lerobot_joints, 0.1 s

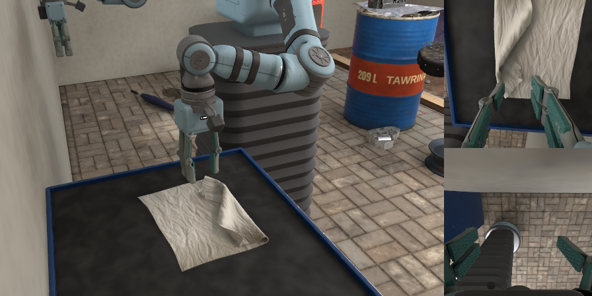R joints 70 0 45 0 -115 0, 553 -212 1126, 0 0 -100, 0 -100 0, 120. L joints 13 54 97 55 -108 -78, 341 450 1024, 0 1 -100, 99 11 0, 45. Torso joints 488. Camera 563 1139 1456, -32 -82 -47, -93 37 -2
{"right_j1.pos": 69.8, "right_j2.pos": 0.0, "right_j3.pos": 45.2, "right_j4.pos": -0.1, "right_j5.pos": -115.0, "right_j6.pos": 0.0, "right_grip.pos": 100, "left_j1.pos": 13.4, "left_j2.pos": 54.3, "left_j3.pos": 97.3, "left_j4.pos": 55.4, "left_j5.pos": -107.5, "left_j6.pos": -77.8, "left_grip.pos": 37, "t1.pos": 488.1}

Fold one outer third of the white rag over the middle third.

{"right_j1.pos": 69.8, "right_j2.pos": 0.0, "right_j3.pos": 45.1, "right_j4.pos": 0.0, "right_j5.pos": -114.9, "right_j6.pos": 0.0, "right_grip.pos": 100, "left_j1.pos": 12.9, "left_j2.pos": 53.9, "left_j3.pos": 95.2, "left_j4.pos": 54.9, "left_j5.pos": -106.0, "left_j6.pos": -79.5, "left_grip.pos": 20, "t1.pos": 488.1}
